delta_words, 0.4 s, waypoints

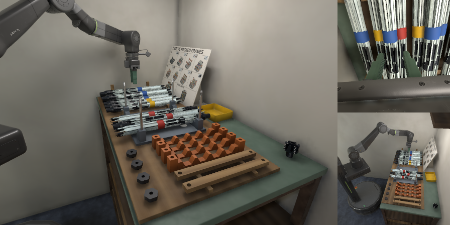R -194 233 1055, 0 100 -1, 41 -1 -91, 37. Base. Camera 343, 0 37 93, 100 -1 0

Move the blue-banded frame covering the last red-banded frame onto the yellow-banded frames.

R left 2 down 7 away 5 tipaway 0 B500500500
